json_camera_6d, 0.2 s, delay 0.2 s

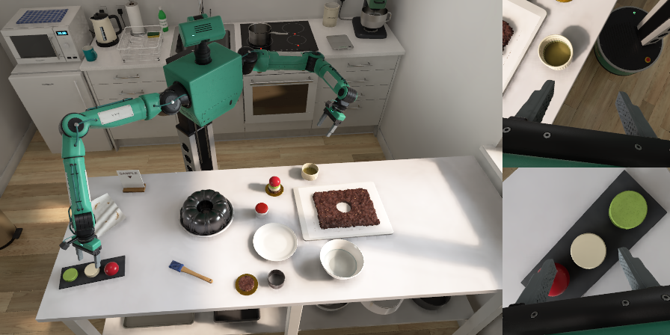R -680 392 1528, -11 88 47, -91 -28 30, 82. L 370 -196 1856, -44 74 51, -37 -66 65, 80. Base. Camera 1443, -2 -69 -73
{"right": {"position": [-0.680, 0.392, 1.528], "rotation": [-0.396, 0.397, -0.828, -0.912, -0.276, 0.303], "gripper": 0.082}, "left": {"position": [0.370, -0.196, 1.856], "rotation": [-0.820, -0.103, -0.563, -0.365, -0.663, 0.653], "gripper": 0.080}, "base": [0.000, 0.000, 0.000]}

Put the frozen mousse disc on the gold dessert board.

{"right": {"position": [-0.684, 0.411, 1.538], "rotation": [-0.396, 0.397, -0.828, -0.912, -0.276, 0.304], "gripper": 0.075}, "left": {"position": [0.370, -0.196, 1.856], "rotation": [-0.820, -0.105, -0.563, -0.365, -0.663, 0.654], "gripper": 0.080}, "base": [0.000, 0.000, 0.000]}
